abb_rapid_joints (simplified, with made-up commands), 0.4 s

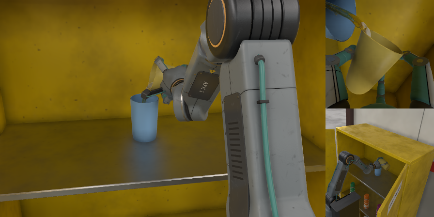R joints 89 19 119 17 -56 28, 60 -652 205, -2 -100 0, -26 0 97, 85, tips 0 -63 146, 35 28 146, -35 25 146. Torso joints 588. Camera 263 258 459, -18 -91 -37, -98 19 2
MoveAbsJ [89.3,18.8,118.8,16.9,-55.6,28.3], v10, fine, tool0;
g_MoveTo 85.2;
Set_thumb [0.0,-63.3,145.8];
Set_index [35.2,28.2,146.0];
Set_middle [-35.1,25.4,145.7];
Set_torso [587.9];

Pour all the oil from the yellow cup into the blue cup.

MoveAbsJ [88.0,18.7,118.6,18.6,-55.2,16.2], v30, fine, tool0;
g_MoveTo 70.5;
Set_thumb [0.0,-42.3,145.4];
Set_index [24.7,14.8,143.4];
Set_middle [-25.1,14.8,143.1];
